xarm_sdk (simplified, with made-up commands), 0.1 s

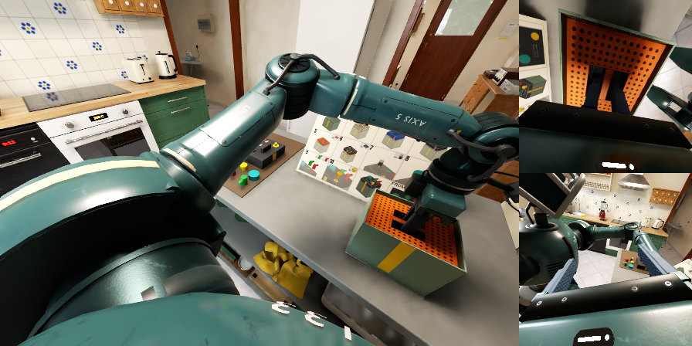R 332 -126 423, -36 93 -7, 86 36 36, 110. L 485 10 127, 0 0 -100, -98 -18 0, 20. Base. Head 48 39. Camera 87 64 455, 52 58 -63, 74 -67 0
right.set_servo_cartesian([331.8, -125.8, 422.7, 100.9, -68.3, -169.2])
right.set_gripper_position(850)
left.set_servo_cartesian([485.5, 9.6, 127.5, 179.8, 0.1, -79.7])
left.set_gripper_position(152)
base.move(0.0, 0.0, 0.0)
head.move(47.9, 39.0)

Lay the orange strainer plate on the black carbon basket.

right.set_servo_cartesian([331.7, -125.7, 423.1, 100.9, -68.3, -169.2])
left.set_servo_cartesian([485.4, 9.6, 127.8, 179.8, 0.0, -79.7])
left.set_gripper_position(207)
base.move(0.0, 0.1, 0.0)
